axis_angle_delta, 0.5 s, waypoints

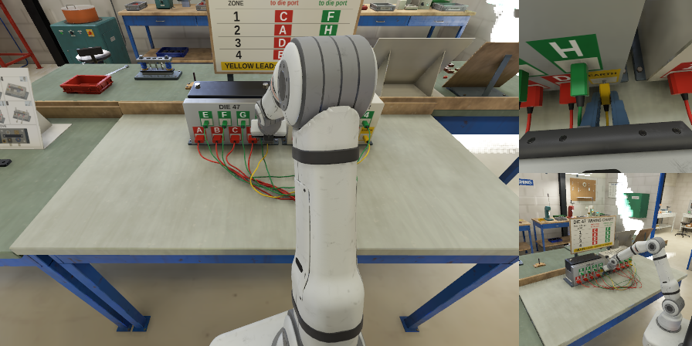R 678 -118 56, 55 -17 -82, -31 -95 -1, 15. Base. Camera 2 126 550, 70 -22 -68, -30 -95 0

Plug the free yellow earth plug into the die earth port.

position: 1.3 -0.5 0.0; rotation: -0.31 -0.78 -0.55 0.3; gripper: 0.0
base: 0.0 0.0 0.0
